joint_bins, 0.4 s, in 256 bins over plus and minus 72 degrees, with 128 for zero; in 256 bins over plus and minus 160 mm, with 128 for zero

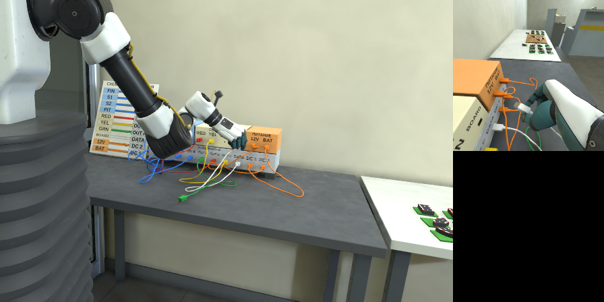R joints 15 31 83 -19 -91 129, 444 -584 146, 46 -32 -83, -57 -82 0, 4, tips 17 34 124, 16 60 126, 7 45 62, -10 43 55, -22 42 50. Torso joints 417. Base. Camera -703 -421 395, 97 -10 -23, -9 -99 6

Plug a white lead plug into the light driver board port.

127 131 129 137 152 107 0 128 136 124 130 119 123 128 128 128 128 128 128 128 127 129 128 128 128 128
